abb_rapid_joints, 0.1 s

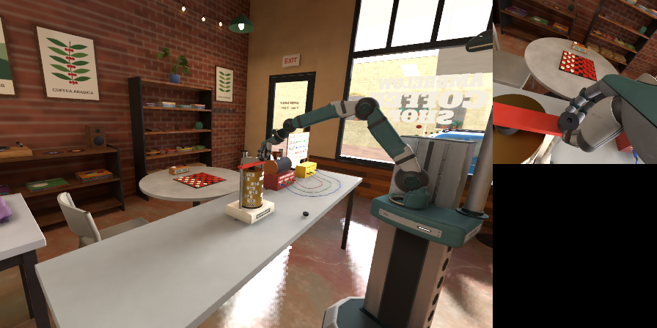R joints 67 30 81 28 29, 356 -617 307, 32 0 -95, 0 -100 0, 21, tips 9 28 123, 24 65 126, 3 62 124. Torso joints 594. Base. Camera 1090 365 550, -52 -82 -22, -85 53 4
MoveAbsJ [66.8,30.3,80.9,27.9,29.5], vmax, fine, tool0;
g_MoveTo 20.6;
Set_thumb [9.4,28.0,123.4];
Set_index [23.6,65.1,125.7];
Set_middle [3.3,62.2,124.2];
Set_torso [594.4];
Set_base [0.0,0.0,0.0];

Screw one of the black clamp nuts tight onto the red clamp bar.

MoveAbsJ [66.9,29.9,81.8,26.7,31.9], vmax, fine, tool0;
g_MoveTo 5.6;
Set_thumb [23.4,57.0,112.4];
Set_index [20.4,43.3,117.4];
Set_middle [4.6,52.7,121.1];
Set_base [0.1,0.0,0.0];
